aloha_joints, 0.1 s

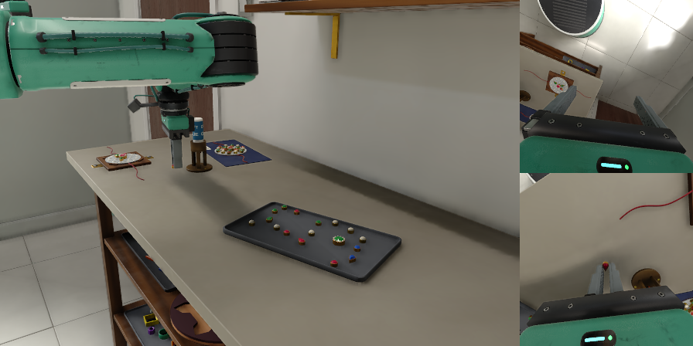R joints 90 29 -102 99 -91 79 -83, 575 -95 852, -1 -1 -100, 46 89 -1, 11. L joints 151 73 -128 120 114 -100 44, 427 391 1112, 0 0 -100, 0 100 0, 110. Torso joints 576. Base. Camera -57 -948 1174, 70 64 -32, 67 -74 0
[2.627, 1.266, -2.232, 2.089, 1.991, -1.749, 0.762, 1.00, 1.577, 0.509, -1.772, 1.725, -1.593, 1.381, -1.448, 0.10, 0.576, 0.000, 0.000, 0.000]

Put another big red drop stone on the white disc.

[2.629, 1.266, -2.231, 2.088, 1.992, -1.750, 0.762, 1.00, 1.582, 0.376, -1.775, 1.652, -1.577, 1.370, -1.247, 0.08, 0.575, 0.000, 0.000, 0.000]
